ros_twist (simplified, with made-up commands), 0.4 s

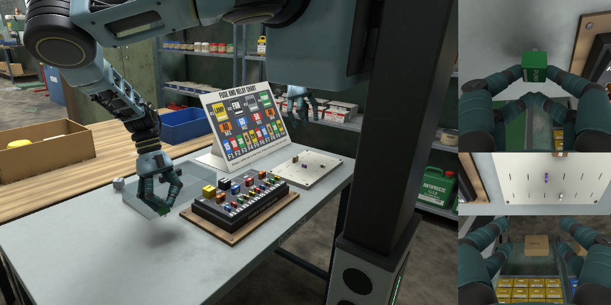R 242 -299 202, -35 1 -94, 0 -100 -1, 59, tips 19 -37 131, 19 38 131, -19 38 131, -19 -38 131. L 323 229 88, -40 6 -92, -15 -99 0, 20, tips 19 18 129, 19 -19 130, -19 -5 126, -19 4 126. Base. Camera -220 600 491, 62 -69 -38, -74 -67 0

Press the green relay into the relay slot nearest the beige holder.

right_twist: {linear: {x: 0.000, y: 0.001, z: 0.000}, angular: {x: 0.00, y: 0.00, z: 0.00}}
right_gripper: {position: 0.059}
right_thumb: {thumb_x: 0.000, thumb_y: 0.000, thumb_z: 0.000}
right_index: {index_x: 0.000, index_y: 0.000, index_z: 0.000}
right_middle: {middle_x: 0.000, middle_y: 0.000, middle_z: 0.000}
right_ring: {ring_x: 0.000, ring_y: 0.000, ring_z: 0.000}
left_twist: {linear: {x: -0.013, y: -0.138, z: 0.088}, angular: {x: 0.02, y: -0.01, z: 0.68}}
left_gripper: {position: 0.005}
left_thumb: {thumb_x: 0.000, thumb_y: 0.003, thumb_z: 0.004}
left_index: {index_x: 0.000, index_y: 0.001, index_z: 0.005}
left_middle: {middle_x: 0.000, middle_y: -0.004, middle_z: 0.005}
left_ring: {ring_x: 0.000, ring_y: 0.004, ring_z: 0.005}
cmd_vel: {linear: {x: 0.000, y: 0.000}, angular: {z: 0.000}}
